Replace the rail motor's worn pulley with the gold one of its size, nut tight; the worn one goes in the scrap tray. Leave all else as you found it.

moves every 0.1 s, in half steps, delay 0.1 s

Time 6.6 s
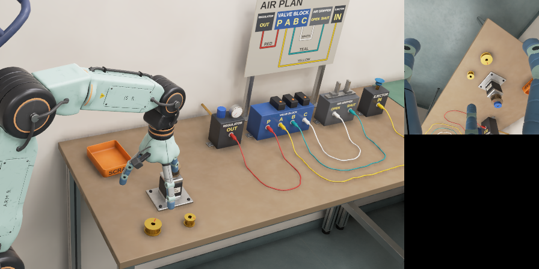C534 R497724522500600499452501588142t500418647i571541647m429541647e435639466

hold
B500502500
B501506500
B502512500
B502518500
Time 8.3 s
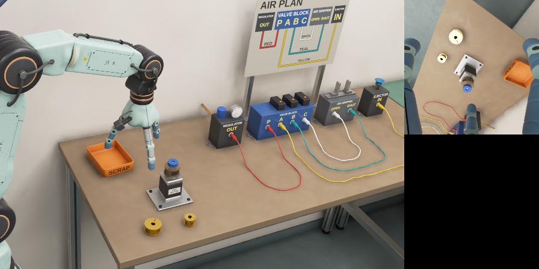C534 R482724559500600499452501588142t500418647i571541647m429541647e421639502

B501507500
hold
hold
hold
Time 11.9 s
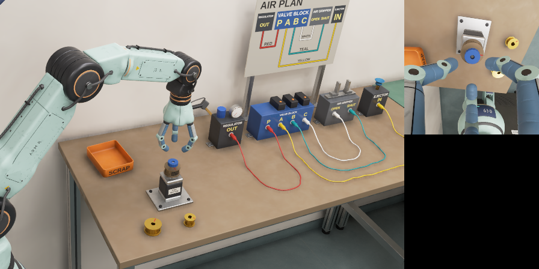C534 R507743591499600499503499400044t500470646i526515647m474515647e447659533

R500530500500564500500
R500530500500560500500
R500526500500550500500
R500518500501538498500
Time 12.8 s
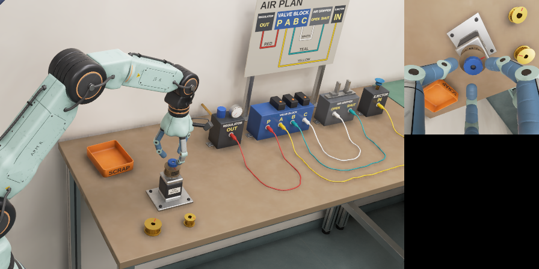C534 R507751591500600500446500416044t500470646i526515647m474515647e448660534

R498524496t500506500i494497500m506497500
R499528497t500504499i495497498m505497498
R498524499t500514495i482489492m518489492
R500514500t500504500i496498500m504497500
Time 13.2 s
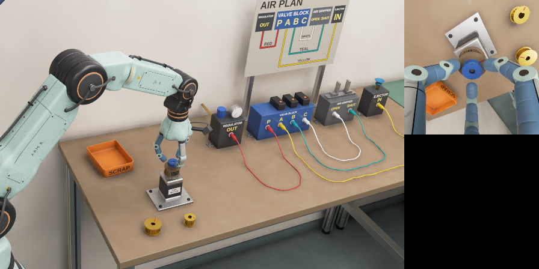C534 R507756591500600500446500416036t500474646i523513647m478513647e449661534

Ri503502502m497502502
Rt500507497i489494495m511493495
Rt500520489i472484482m528484481
R500502500t500522487i470483479m531482478
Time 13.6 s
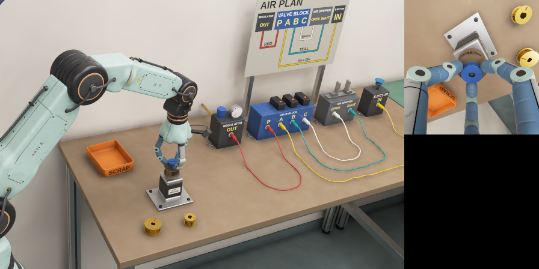C534 R507757591500600500446500416028t500478646i519511646m481511646e449661535

Rt500520489i473485482m528483480
Ri473485482m529483480
Rt500521489i473485481m529482479
Rt500521488i472484480m530482478
Rt500522488i471484480m530481477
Rt500523487i470483479m531481476
R499500502502496501500i470483478m532480475
R499500502500488500500t500524486i469483477m532480474
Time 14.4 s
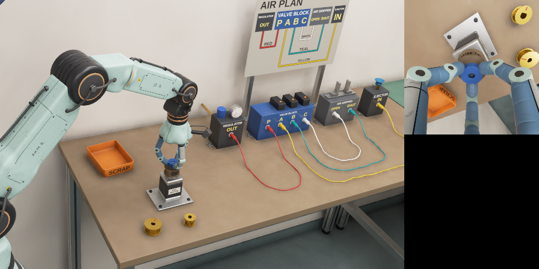C534 R507758591500600500447500415024t500480644i517510645m482511645e449661535

R499500502500482500500t500527483i466481473m535478470
R499500502500478500500
R499500502500476500500i468480474m537480470
R497500501500476500500m538481469
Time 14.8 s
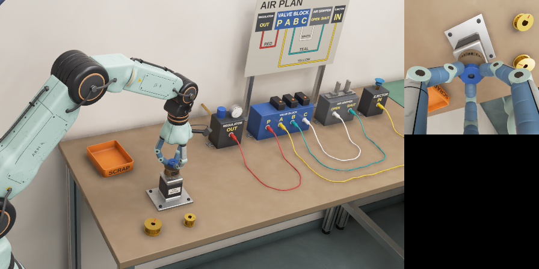C534 R507758591500600500459500409024t500480644i515512644m481509645e449661535

R497500501500476500500
R499500502500476500500i470477474
R499498502500478500500t500524486i473477477m536485473
R499498502500476500500t500519490i480478484m531490480
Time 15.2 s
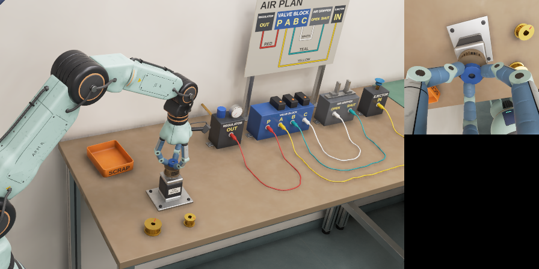C534 R507758591500600500475500403024t500481644i514514644m481506644e449661535

R499498502500474500500m532491480
R500498500500474500500t499522488i477474480m535490476
R500500500500470500500t499525485i475471476m538489472
R500500500500468500500t499525485i475470475m539491472
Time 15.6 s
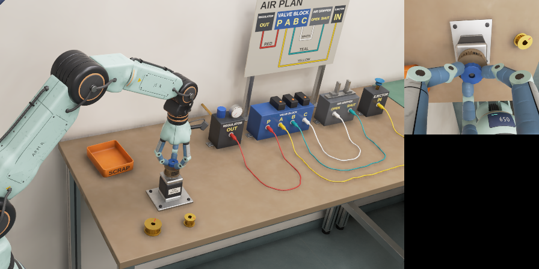C534 R507758591500600500494500400024t500481644i513516644m480504644e449661535

R500498500500464500500t499523486i478470477m538493474
R500498500500460500500t499522487i480469479m537495476
R502498501500454500500t499522488i481469480m536496477
R502498501500446500500t499521488i481470480
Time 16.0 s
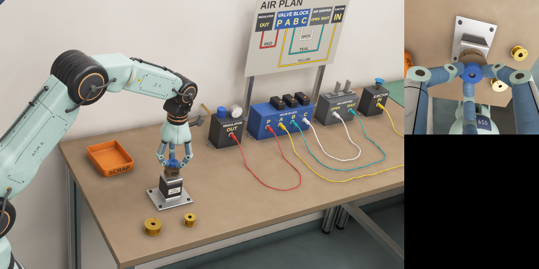C534 R507758591500600500521500402024t500480644i515514645m482506644e449661535

R503500502500434500500t499521488m533493478
R505500503501420498500t499521488i473476479m529490479
R507500504501408498500t499522488i469477477m527487480
R506500506500400500500t499522487i468477476m526486480
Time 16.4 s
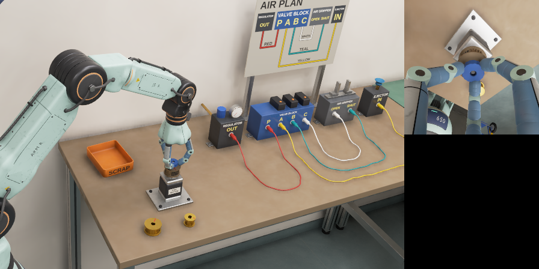C534 R506757590500600500569500427024t500480644i522509645m489512643e449661534

R505500507500396500500
R505500507500396500500
R502500508500396500500t500523487i468477476m527485480
R501500510500396500500
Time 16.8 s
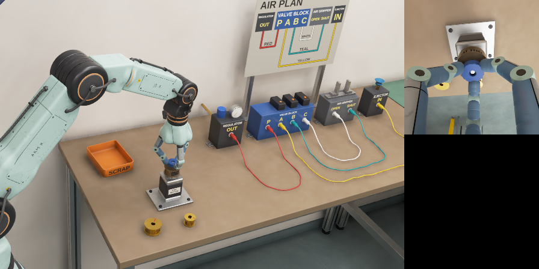C534 R507757590500600500600500497024t500480644i521509645m488511643e449661534

R499500509500396500500
R498500508498396499500
R496500507498398499500i468478476m526486480
R494500506500396500500
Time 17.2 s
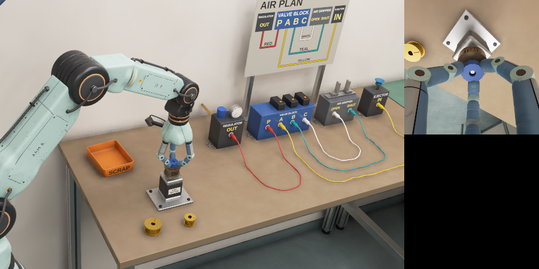C534 R508757590500600500572500569024t500480644i521510645m488511643e449661535

R494500506500394500500
R493500505501394498500
R492500502501396498500
R493500500498396499500
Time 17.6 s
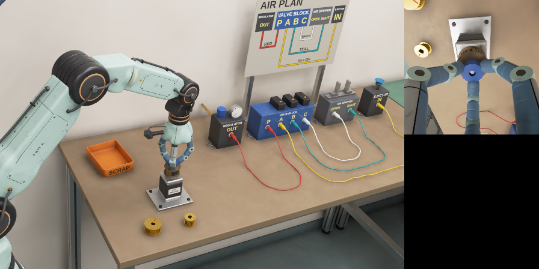C534 R508757591500600501491499600024t500480644i520510645m487511643e449661535

R493500500498396499500i469478477m526485481
R494500499498396499500
R495500497498396499500
R495500497500394500500
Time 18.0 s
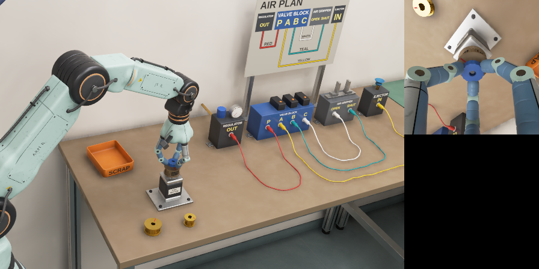C534 R507757591500600500429500571024t500480644i520510645m487510643e449662535

R496500495501398498500
R497500494501396498500
R499500495498394499500
R500500496498400499500
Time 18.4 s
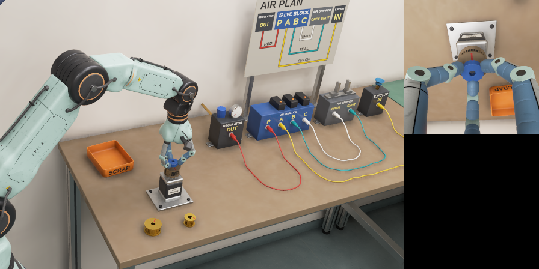C534 R507757592500600500400500499024t500480644i520510645m487510643e449661535

R501500494501422498500t501523487i469479477m525485481
R503500495501446498500t501517491i476483485m519488487
R505500496500472500500t500506497i491494496m507496496
Rt500499500i501500500m500501500
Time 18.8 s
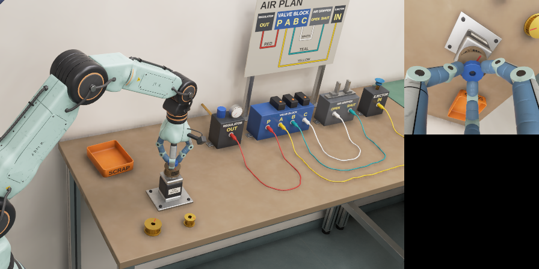C534 R506757591500600500414500449024t500480644i520511645m486509644e449661535

Rt500497500i504500500m499502500
Rt500495500i505501500m498503500
Rt500492501i507502500m492505501
R501500498500500500500t500494502i505503501m490505502
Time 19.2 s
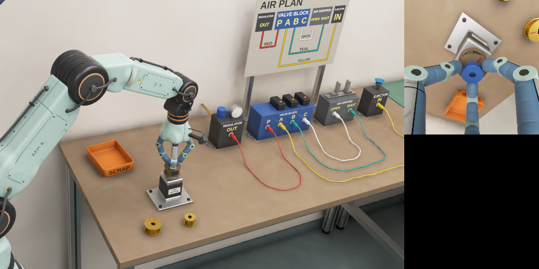C534 R507757591500600500414500448036t500474645i524513646m480513645e449662535

Rt500496502m491504502
Rt500498501m496501501
Ri500501500
Rt500499500
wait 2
R500500500500520500500t500502499i497499499m503498499
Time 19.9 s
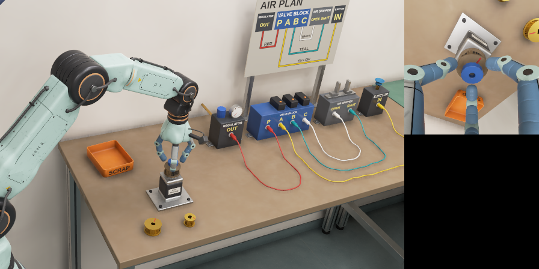C534 R507757591500600500415500448047t500469646i527515646m473516646e449661535

R500500500500542500500t500508498i491495497m509494497
R500500500500568500500t500503499i496498499m504497499
R500500500500592500500t500508498i490494497m510494497
R500500500502600501500t500496502i505502502m496503502
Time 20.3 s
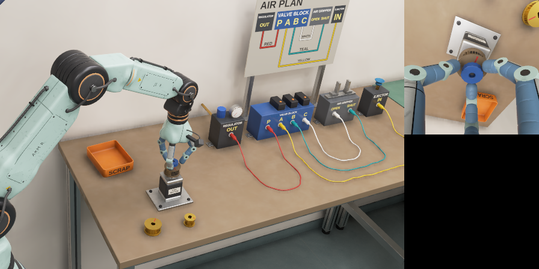C534 R507757591500600500403500477035t500474645i521513645m478512645e449661535

R500498500502604501500
R500498500499604502500i507505503m493504503
R499500502499602502500i503502501m497501501
R499502502500602500500i500501500
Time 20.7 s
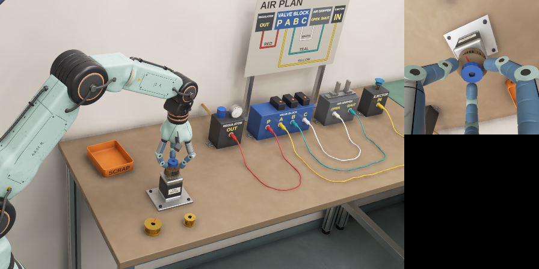C534 R507757591500600500414500551043t500471647i526514647m475515647e449661535

R500500500500604500500
R501500498502602501500
R500500500502602501500
R500500500501600503500
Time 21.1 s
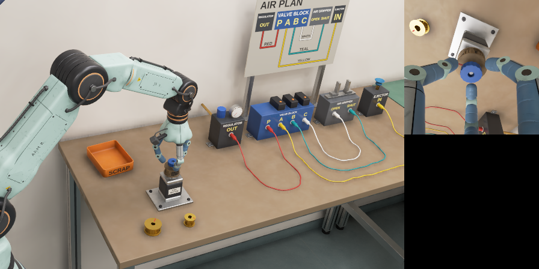C534 R507757591500600500476500597044t500470647i526515647m474515647e449661535

R500500500499600502500
R500500500499600502500
R500500500502604501500
R500500500500602500500
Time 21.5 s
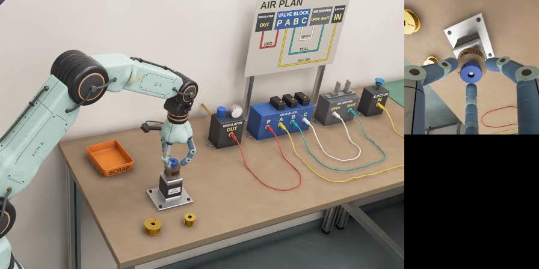C534 R507757591500600500550500587044t500470647i526515647m474515647e449661535

R500500500500602500500
R500500500502602501500
R500500500502602501500
R500500500499602502500
